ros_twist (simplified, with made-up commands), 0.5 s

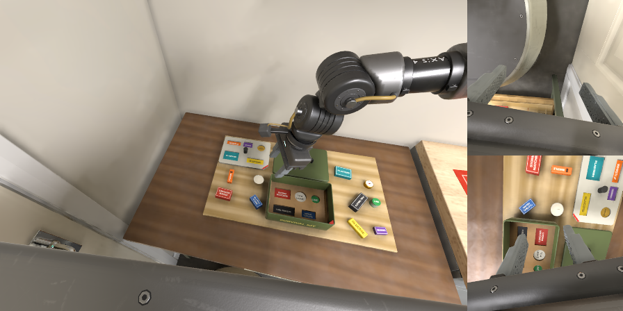R 452 -76 1022, 4 23 -97, 96 26 10, 54. L 71 274 425, 9 0 -100, 21 98 2, 110. Camera 122 9 1519, 57 7 -82, 12 -99 0

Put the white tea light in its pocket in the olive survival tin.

right_twist: {linear: {x: 0.032, y: 0.022, z: -0.091}, angular: {x: 0.12, y: 0.08, z: -0.69}}
right_gripper: {position: 0.054}
left_twist: {linear: {x: 0.000, y: 0.000, z: 0.000}, angular: {x: 0.00, y: 0.00, z: 0.00}}
left_gripper: {position: 0.110}
